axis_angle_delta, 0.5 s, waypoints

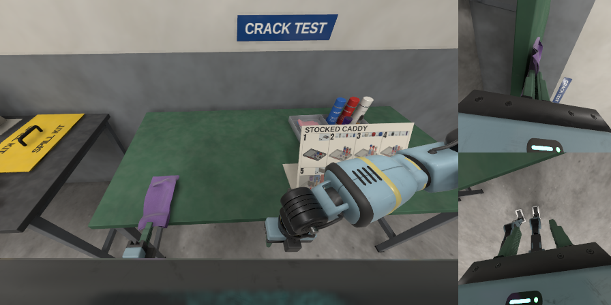R 256 -148 103, 1 0 -100, 1 -100 0, 58. L 331 282 22, 99 3 -13, 13 -1 99, 3. Base. Head 0 46. Camera 94 0 642, 70 0 -72, 0 -100 0

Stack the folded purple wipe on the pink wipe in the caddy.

right position: 0.0 0.0 0.0
left position: 4.9 1.8 9.2; rotation: -0.03 1.00 0.02 31.6; gripper: 0.0
base: 0.0 0.0 0.0
head: -0.1 0.0
